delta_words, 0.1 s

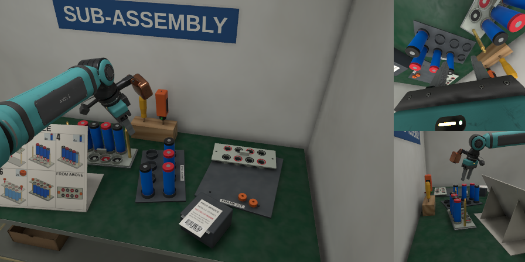R -224 578 834, 25 95 20, -60 -1 80, 54. Camera 1587, 1 58 82, 100 -2 0

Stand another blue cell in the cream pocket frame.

R right 37 near 59 ccw 3
